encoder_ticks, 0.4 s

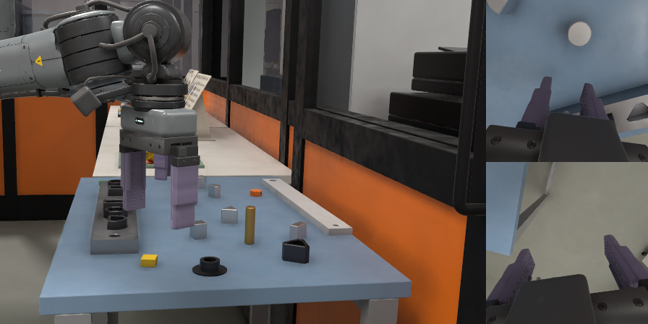R joints -7 -11 32 117 -19 -106 -46, 330 -376 152, 0 0 -100, 51 -86 0, 94. L joints -6 -3 13 99 -27 -93 -18, 387 285 68, 0 0 -100, -51 -86 0, 40. Torso joints 587. Base. Camera 290 -1086 333, 20 97 -17, 98 -19 3
1969,1923,2416,3383,1828,838,1528,94,1980,2016,2200,3177,1746,989,1845,40,587,0,0,2048

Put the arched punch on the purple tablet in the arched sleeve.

1969,1923,2417,3383,1828,837,1527,94,2177,2087,2201,2930,1640,1036,1645,40,587,0,0,2048
